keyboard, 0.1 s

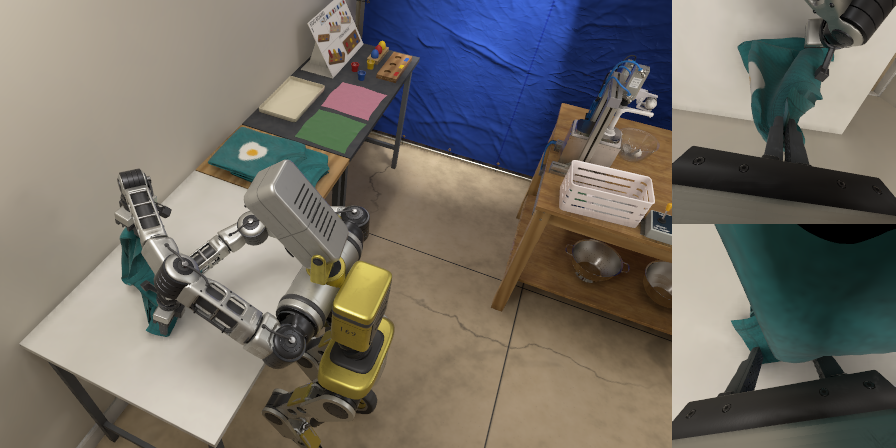R -468 1368 845, -20 98 5, 25 0 97, 62. L -517 1068 957, -18 98 10, -47 0 -88, 5. Base. Camera 1385, 3 73 68, 100 -4 0

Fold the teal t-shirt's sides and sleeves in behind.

L> x5
